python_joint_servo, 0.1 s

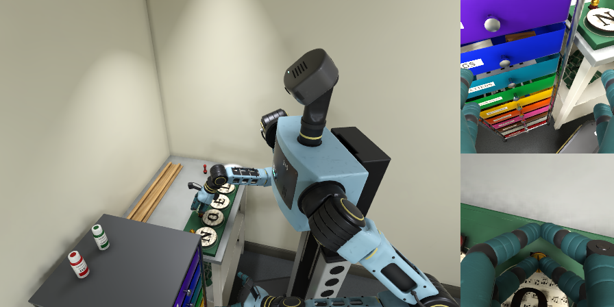R joints -23 5 -4 128 -4 -78 105, 391 -239 76, 46 -7 -88, -16 -99 0, 0, tips 19 -4 130, 19 10 131, -19 9 130, -19 -6 130. L joints -59 27 8 135 75 -31 24, 294 181 112, 63 -58 -52, -68 -74 -1, 112, tips 19 66 131, 19 -66 131, -19 -66 131, -19 66 131. Torso joints 793. Base. Camera 362 590 939, -12 -81 -57, -99 14 0
right.servo_j([-0.397, 0.085, -0.070, 2.235, -0.071, -1.362, 1.839])
right.gripper.move(0.000)
right.move_thumb(0.019, -0.004, 0.130)
right.move_index(0.019, 0.010, 0.131)
right.move_middle(-0.019, 0.009, 0.130)
right.move_ring(-0.019, -0.006, 0.130)
left.servo_j([-1.036, 0.463, 0.144, 2.348, 1.309, -0.541, 0.415])
left.gripper.move(0.112)
left.move_thumb(0.019, 0.066, 0.131)
left.move_index(0.019, -0.066, 0.131)
left.move_middle(-0.019, -0.066, 0.131)
left.move_ring(-0.019, 0.066, 0.131)
torso.move(0.793)
base.move(0.000, 0.000, 0.000)

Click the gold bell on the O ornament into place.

right.servo_j([-0.400, 0.086, -0.065, 2.224, -0.066, -1.356, 1.836])
right.move_thumb(0.019, -0.002, 0.130)
right.move_index(0.019, 0.007, 0.130)
right.move_middle(-0.019, 0.007, 0.130)
right.move_ring(-0.019, -0.004, 0.129)
left.servo_j([-1.034, 0.461, 0.143, 2.352, 1.297, -0.544, 0.426])
torso.move(0.792)
